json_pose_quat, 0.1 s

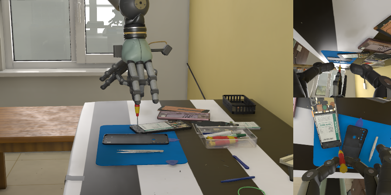R 346 39 807, 3 -11 -99, 28 -95 11, 6, tips 0 -13 144, 23 78 145, 0 10 146, -23 78 145. L 348 270 788, 0 -71 -71, 100 0 0, 29, tips 0 24 129, 23 -102 129, 0 -23 131, -23 -103 129. Base. Camera 322 -1054 1051, 4 97 -22, 100 -4 0
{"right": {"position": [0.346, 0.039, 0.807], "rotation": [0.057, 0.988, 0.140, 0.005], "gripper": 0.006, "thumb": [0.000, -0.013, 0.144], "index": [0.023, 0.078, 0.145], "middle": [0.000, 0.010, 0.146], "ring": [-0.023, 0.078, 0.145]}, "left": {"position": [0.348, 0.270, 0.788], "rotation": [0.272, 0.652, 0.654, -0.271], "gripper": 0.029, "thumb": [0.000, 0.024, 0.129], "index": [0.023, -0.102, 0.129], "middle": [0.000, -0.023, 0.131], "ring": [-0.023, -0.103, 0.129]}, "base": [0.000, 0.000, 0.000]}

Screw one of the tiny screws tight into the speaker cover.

{"right": {"position": [0.348, 0.038, 0.807], "rotation": [0.056, 0.923, 0.379, 0.014], "gripper": 0.000, "thumb": [0.000, 0.006, 0.135], "middle": [0.000, -0.018, 0.129]}, "left": {"rotation": [0.272, 0.652, 0.654, -0.270], "index": [0.023, -0.102, 0.130]}}
